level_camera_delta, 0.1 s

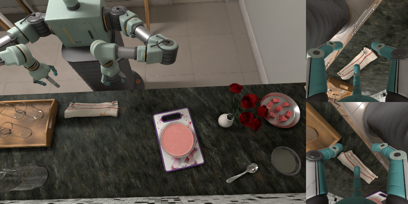R -592 823 446, -1 100 0, 93 1 36, 73, tips 0 -45 147, 39 22 147, -38 22 147. L -241 823 456, 0 100 -1, 95 0 -32, 73, tips 0 45 147, 39 -22 147, -39 -22 147. Base. Camera 1899, -4 93 36, 100 4 0

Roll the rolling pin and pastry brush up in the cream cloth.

done
